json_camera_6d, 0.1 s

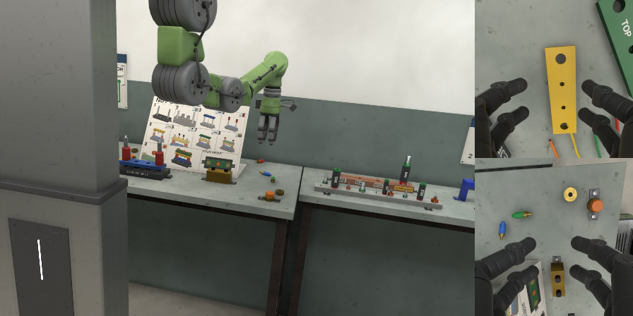R 106 -68 1304, -7 95 30, -26 27 -93, 38, tips 19 -27 146, 18 27 147, -18 26 146, -18 -26 147. L -630 -79 1498, -7 95 29, -52 21 -83, 59, tips 18 38 146, 18 -37 147, -18 -37 147, -18 38 147. Base. Camera 499, 7 -95 -30
{"right": {"position": [0.106, -0.068, 1.304], "rotation": [0.963, 0.145, -0.226, -0.259, 0.271, -0.927], "gripper": 0.038, "thumb": [0.019, -0.027, 0.146], "index": [0.018, 0.027, 0.147], "middle": [-0.018, 0.026, 0.146], "ring": [-0.018, -0.026, 0.147]}, "left": {"position": [-0.630, -0.079, 1.498], "rotation": [0.853, 0.208, -0.478, -0.517, 0.215, -0.829], "gripper": 0.059, "thumb": [0.018, 0.038, 0.146], "index": [0.018, -0.037, 0.147], "middle": [-0.018, -0.037, 0.147], "ring": [-0.018, 0.038, 0.147]}, "base": [0.000, 0.000, 0.000]}

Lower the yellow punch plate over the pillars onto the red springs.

{"right": {"position": [0.106, -0.068, 1.304], "rotation": [0.963, 0.145, -0.226, -0.259, 0.270, -0.928], "gripper": 0.037, "thumb": [0.019, -0.027, 0.146], "index": [0.018, 0.027, 0.147], "middle": [-0.018, 0.025, 0.146], "ring": [-0.018, -0.027, 0.147]}, "left": {"position": [-0.653, -0.053, 1.502], "rotation": [0.895, 0.194, -0.403, -0.441, 0.236, -0.866], "gripper": 0.060, "thumb": [0.018, 0.038, 0.146], "index": [0.018, -0.038, 0.147], "middle": [-0.018, -0.037, 0.147], "ring": [-0.018, 0.037, 0.147]}, "base": [0.000, 0.000, 0.000]}
